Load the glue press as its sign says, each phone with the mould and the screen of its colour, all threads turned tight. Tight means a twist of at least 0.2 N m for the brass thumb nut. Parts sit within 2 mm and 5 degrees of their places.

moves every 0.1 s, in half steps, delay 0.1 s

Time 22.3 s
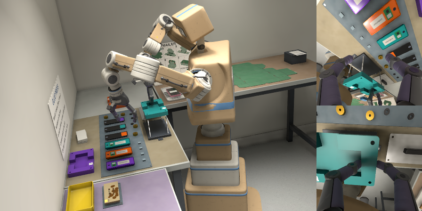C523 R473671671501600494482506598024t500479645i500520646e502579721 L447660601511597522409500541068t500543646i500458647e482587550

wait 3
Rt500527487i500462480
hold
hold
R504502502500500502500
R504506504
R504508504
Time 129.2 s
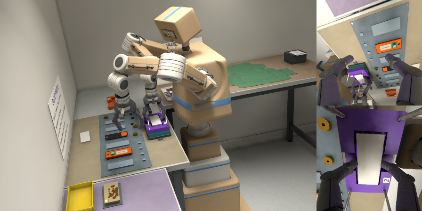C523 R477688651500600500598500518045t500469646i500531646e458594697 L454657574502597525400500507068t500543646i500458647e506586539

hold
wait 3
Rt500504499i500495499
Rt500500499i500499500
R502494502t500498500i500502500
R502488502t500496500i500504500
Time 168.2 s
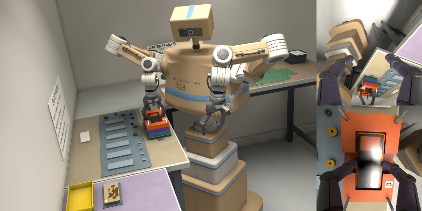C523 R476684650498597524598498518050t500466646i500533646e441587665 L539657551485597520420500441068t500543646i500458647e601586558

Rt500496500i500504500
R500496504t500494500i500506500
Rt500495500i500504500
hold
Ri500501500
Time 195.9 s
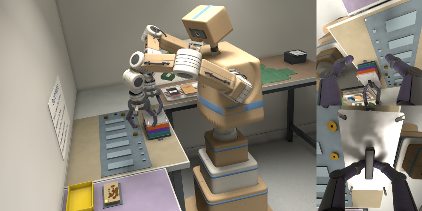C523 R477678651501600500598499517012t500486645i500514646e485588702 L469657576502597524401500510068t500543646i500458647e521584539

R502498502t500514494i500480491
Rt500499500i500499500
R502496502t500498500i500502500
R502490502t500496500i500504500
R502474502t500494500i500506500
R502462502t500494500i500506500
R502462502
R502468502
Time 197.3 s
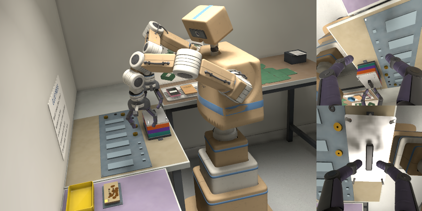C523 R477670651501600500598499517030t500477646i500523646e488584703 L469657576502597524401500510068t500543646i500458647e520585539

Rt500467505i500533504
Rt500459501i500544500
Rt500466496i500537496
Rt500480495
Rt500489496
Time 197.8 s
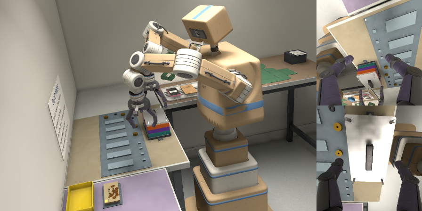C523 R477670651501600500598499517124t500430647i500570648e488584703 L469657576502597524401500510068t500543646i500458647e520585539

Ri500504499
hold
Rt500502501i500497500
R489492511500490500500t500516501i500488500
R469486524500476500500t500514501i500488500
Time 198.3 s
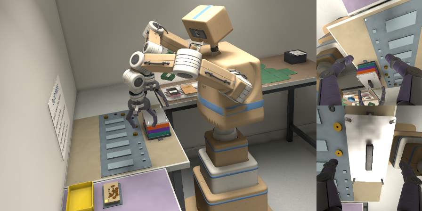C523 R476670652501600500598499520123t500429647i500569647e488583704 L469657576502597524401500510068t500543646i500458647e520585539

R446486541500460500500t500510499i500489499
R425490556500444500500t500505499i500489500e505490520
R413494565500434502500t500505500i500488500e505492518
R408498569500430502500t500506500i500488500e501500512
R409516567498430502500t500506500i500488498e484522509
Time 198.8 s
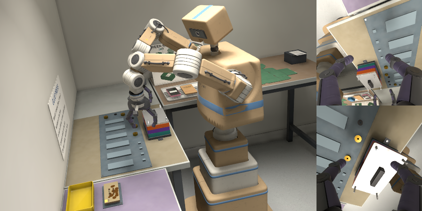C523 R456668666501600500576499564090t500443646i500551647e489582709 L469657576502597524401500510068t500543646i500458647e520585539

R413542565498434504500t500507500i500488493e466546510
R438570547500452504500t500508500i500487487e455568512
R469588526500474502500t500508499i500488486e456574510
R490588509t500508496i500489491e462574508
R500576502t500508493i500490496e472562503
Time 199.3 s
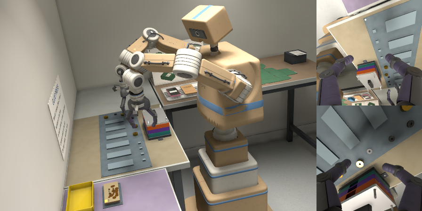C523 R442684676501600500549500587061t500454646i500532633e482593712 L468657576502597524401500510068t500543646i500458647e521584539

R504554500t500509490i500491499
R504536500500500502500t500512487i500494499
R504518502t500510491
R504506502t500508495
Rt500506499
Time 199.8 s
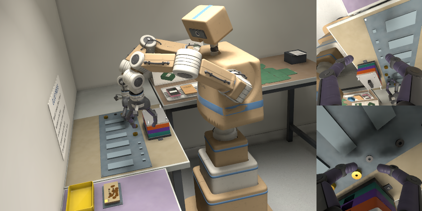C523 R442695676500600500549500587035t500470631i500522631e478603713 L469657576502597524401500510068t500543646i500458647e521584539

Rt500505499
Rt500505500
Rt500503500
R502502502
R500520502
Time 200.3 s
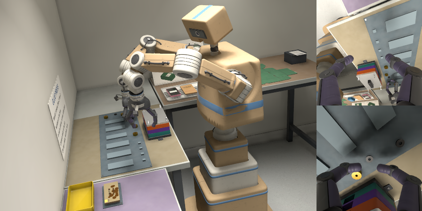C523 R442696676500600500549500587028t500477630i500522630e477603713 L469657576502597524401500510068t500543646i500458647e521584539

R500532502
R502532502
R502522502
hold
R504500500
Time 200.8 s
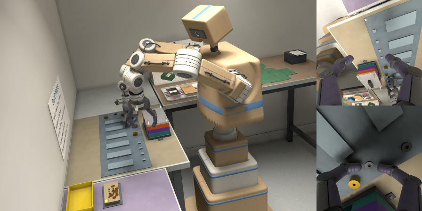C523 R442702676500600500549500587028t500477630i500522630e476607712 L469657576502597524401500510068t500543646i500458647e521584539

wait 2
R502498502
hold
Re496516500
Rt500502500i500497500e494524504
Rt500504500i500495500
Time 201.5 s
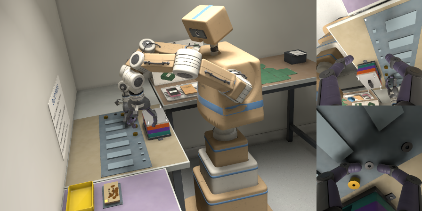C523 R442702676500600500549500587028t500477630i500522630e476608713 L469657576502597524401500510068t500543646i500458647e521584539

hold
Rt500504500i500495500
Ri500495500
Rt500503500i500495500
R502498502t500503500i500495500
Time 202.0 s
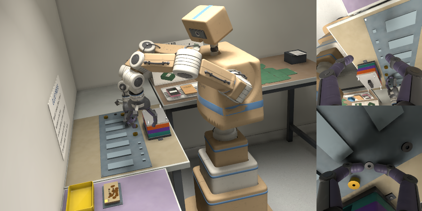C523 R442702676500600500549500587017t500482630i500516630e475610714 L469657576502597524401500510068t500543646i500458647e521584539

Rt500504500i500495500
Rt500504500i500495500
Rt500500499i500498499
Rt500502497i500495496
R504496502
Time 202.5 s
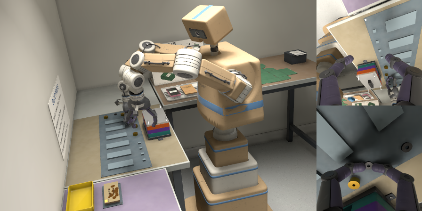C523 R442702676500600500549500587011t500485631i500512631e475610714 L469657576502597524401500510068t500543646i500458647e521584539

R504490500t500504498i500494497
R502484500
R502480500
R502464502
R502446502
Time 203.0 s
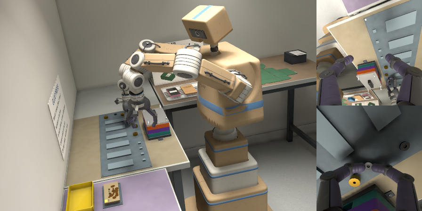C523 R442699676500600500549500587011t500484630i500512631e476607714 L469657576502597524401500510068t500543646i500458647e521584539

R504420502
R504394498500498500500
R513386481500496500500e531426472
R526392459500492500500e536426454
R544420430502484500500
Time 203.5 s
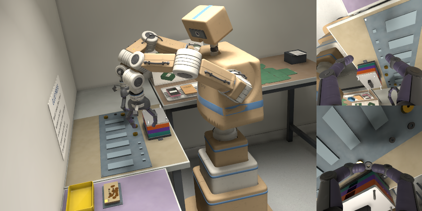C523 R442679675500600499547501588011t500485630i500512631e481595713 L469657576502597524401500510068t500543646i500458647e521584539

R559458405502480498500
R564486392500478498500
R566496388500476500500
R565498396500478500500
R563498401498480500500
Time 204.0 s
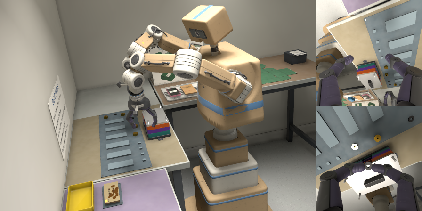C523 R456668651500600501531499595010t500485630i500512631e487587696 L469657576502597524401500510068t500543646i500458647e520585539

R552502415498482498500
R543506434498484498500
R530508456498490500500
R519510475498494500500e501518476
R507508490e495518486
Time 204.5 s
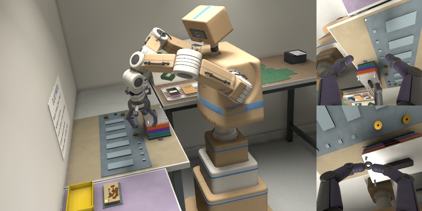C523 R469669629500600500516500599010t500485630i500512631e492590679 L469657576502597524401500510068t500543646i500458647e520584539

hold
hold
R504498504
hold
R502498504
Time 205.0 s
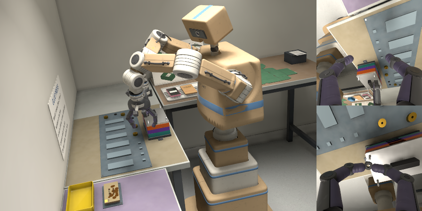C523 R469670628500600500516500599010t500485630i500512631e492591678 L469657576502597524401500510068t500543646i500458647e520584539

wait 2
R502514506
R502530508e492510502
R502530508
R502520504
R502520502
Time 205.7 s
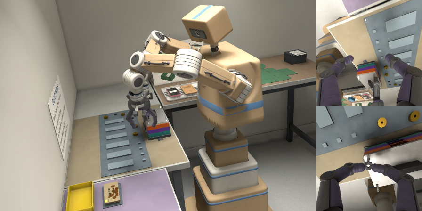C523 R469676629500600500516500599010t500485630i500512631e490593679 L469657576502597524401500510068t500543646i500458647e520584539

R502524502
R502524504
R502520504
R502510504
R502502502
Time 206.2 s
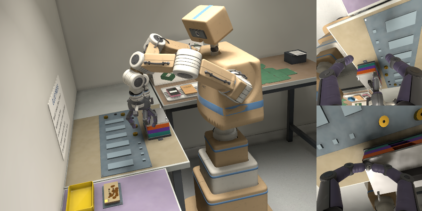C523 R469682629500600500516500599010t500485630i500512631e488596679 L469657576502597524401500510068t500543646i500458647e520584539

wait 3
Rt500502499i500497498
Rt500499500i500499500
R502494504t500498500i500502500
R502488504t500495500i500505500
R500466504500502502500t500494500i500509500
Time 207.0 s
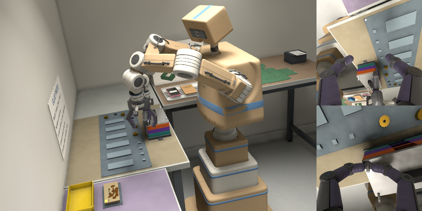C523 R469682629500600500516500599012t500483630i500512631e488596679 L469657576502597524401500510068t500543646i500458647e520584539

R495444512500508500500i500508500
R474442537500534500500t500498500e507468522
R451452567500562500500e496474542
R435488592500582500500e477498557
R427524604500594500500e465518566
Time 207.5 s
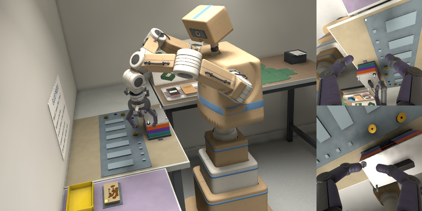C523 R461670638499600500545500589026t500478630i500521631e488589688 L469657576502597524401500510068t500543646i500458647e520585539

R432544612500598500500e460532572
R440548615500600500500e460540578
R452548621500600500500
R464544622500596500500
R476542621502592500500e487536587
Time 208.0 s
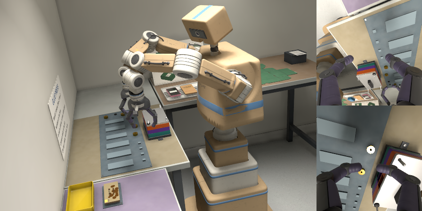C523 R445682668500600500598500521026t500478630i500521631e479599712 L468657576502597524401500510068t500543646i500458647e521584539

R484540615502586500500e498524578
R489536593502570502500e501522562
R494532572500556502500e501524548
R497528548500536500500
R499522526500520500500
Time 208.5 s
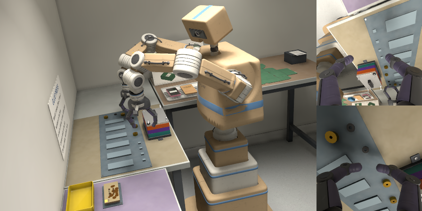C523 R441692692500600500591500460026t500478630i500521631e479604727 L469657576502597524401500510068t500543646i500458647e521584539

R500510508
hold
hold
hold
hold
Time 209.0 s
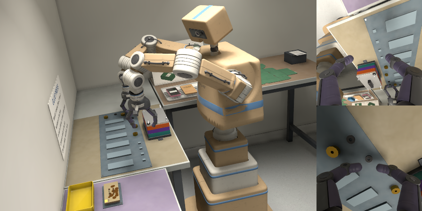C523 R441695695500600500588500452026t500478630i500521631e479606730 L469657576502597524401500510068t500543646i500458647e521584539

hold
hold
R502496498
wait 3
R504518502
R504536504
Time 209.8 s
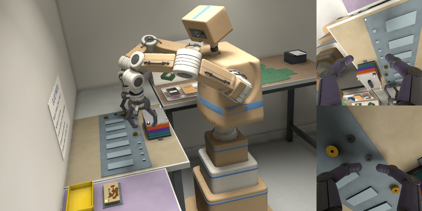C523 R441695695500600500588500452026t500478630i500521631e479606729 L469657576502597524401500510068t500543646i500458647e521584539

R504538504
R502524502
R502512500
hold
hold
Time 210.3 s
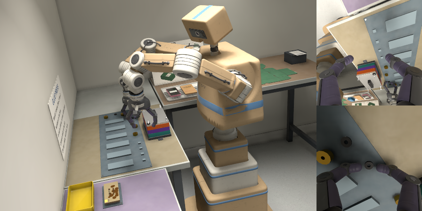C523 R441703695500600500588500452026t500478630i500521631e478611729 L469657576502597524401500510068t500543646i500458647e521584539

hold
Rt500507500i500495500
R502496502
Ri500495500
Rt500503500i500495500
Ri500495500
Rt500502500i500495500
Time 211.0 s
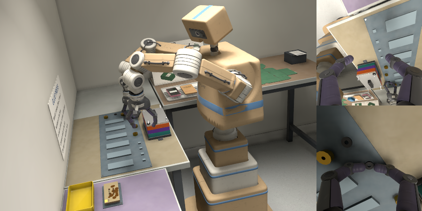C523 R441703696500600500588500452013t500485631i500515631e478610729 L469657576502597524401500510068t500543646i500458647e521584539

Rt500499499i500499499
Rt500501498i500496498
Rt500502498i500495497
Rt500504498
R504496500
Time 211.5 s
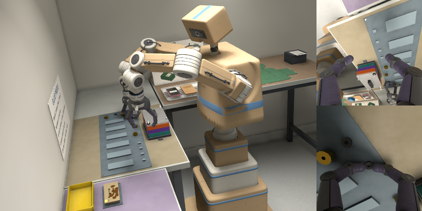C523 R441703696500600500588500452012t500485630i500513631e478610729 L468657576502597524401500510068t500543646i500458647e521584539

R504492500i500495497
R502486500
R502480500
R510470497502496500500
R526456491502488500500
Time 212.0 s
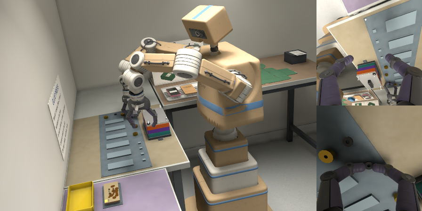C523 R441701696500600500588500452012t500485630i500513631e478609730 L469657576502597524401500510068t500543646i500458647e521584539

R547442477500474500500
R574434464500460500500
R594430455500448500500e522444499
R603432448500442498500e529428488
R605434448500440498500
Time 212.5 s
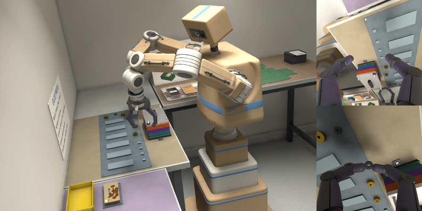C523 R458684687499600500599501483012t500485630i500513631e484594731 L469657576502597524401500510068t500543646i500458647e521584539

R602438453500442498500
R592444457500448496500
R576456464500458496500
R559472473500468498500
R541488482500476498500
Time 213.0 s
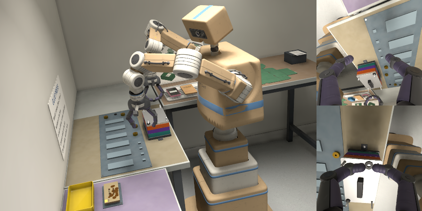C523 R480671676499600500596501528012t500485630i500513630e490584727 L469657576502597524401500510068t500543646i500458647e520585539

R523498489500488498500
R510500495500496498500
R504498500
hold
hold
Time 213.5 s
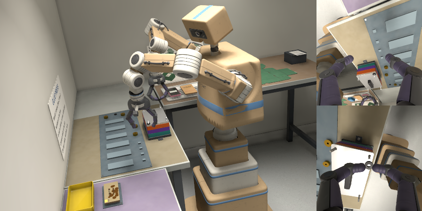C523 R484670674500600500593500536012t500485630i500513630e490583726 L469657576502597524401500510068t500543646i500458647e520585539

hold
R502514500
R502530502
R502530502e488514495
R502524502
R504522500
